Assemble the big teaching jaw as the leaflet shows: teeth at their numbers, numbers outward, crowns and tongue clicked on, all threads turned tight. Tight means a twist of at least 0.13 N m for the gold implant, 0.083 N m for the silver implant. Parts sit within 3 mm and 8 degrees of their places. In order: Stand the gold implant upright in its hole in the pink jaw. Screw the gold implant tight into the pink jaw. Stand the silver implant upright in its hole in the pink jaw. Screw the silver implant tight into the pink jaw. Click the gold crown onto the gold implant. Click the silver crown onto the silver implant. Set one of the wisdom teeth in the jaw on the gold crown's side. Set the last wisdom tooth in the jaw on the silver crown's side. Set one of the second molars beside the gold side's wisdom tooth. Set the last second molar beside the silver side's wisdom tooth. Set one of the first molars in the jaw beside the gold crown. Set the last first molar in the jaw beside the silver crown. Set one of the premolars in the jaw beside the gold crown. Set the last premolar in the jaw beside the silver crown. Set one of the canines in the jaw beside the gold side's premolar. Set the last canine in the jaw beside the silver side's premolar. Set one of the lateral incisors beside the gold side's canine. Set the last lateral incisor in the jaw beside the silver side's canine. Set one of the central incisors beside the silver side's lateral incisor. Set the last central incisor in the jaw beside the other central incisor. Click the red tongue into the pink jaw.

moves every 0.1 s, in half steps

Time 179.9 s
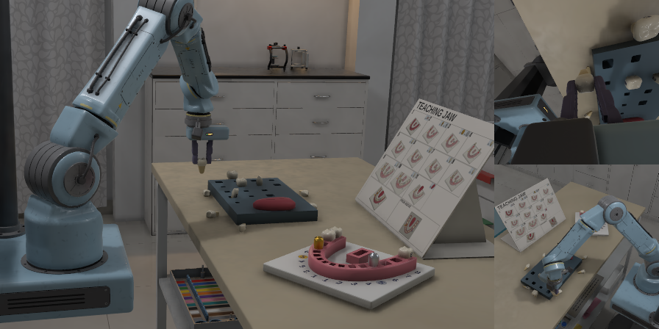C512 R470599697499600500596501528024e457501631

R540454442498514501500
R551472428500518500500
R558486417500520500500
R566496410500520500500
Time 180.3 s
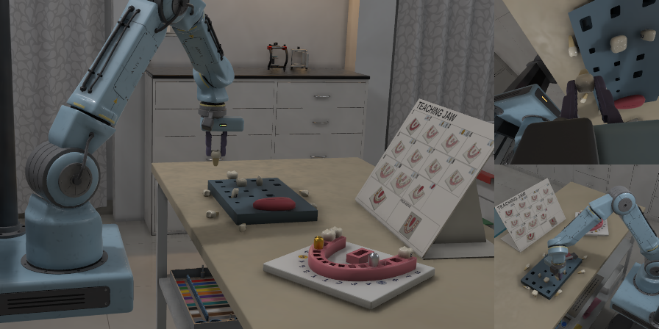C512 R481592682499600500599501516024e457495619

R567500409500522500500
R564500409500522500500
R564500409499522498500
R566500408497522500500
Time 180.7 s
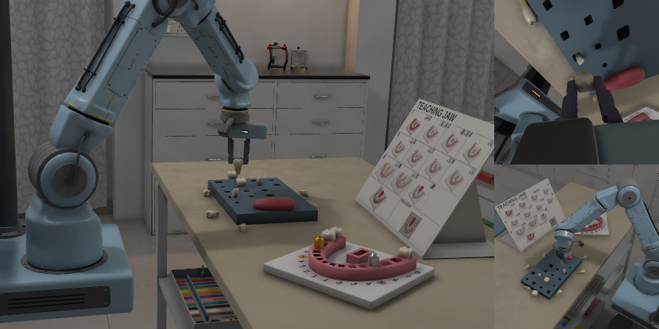C512 R495592662499600501600501499024e459492608

R566500408498522501500
R564500409500520500500
R564500409499520498500
R566500410499522498500
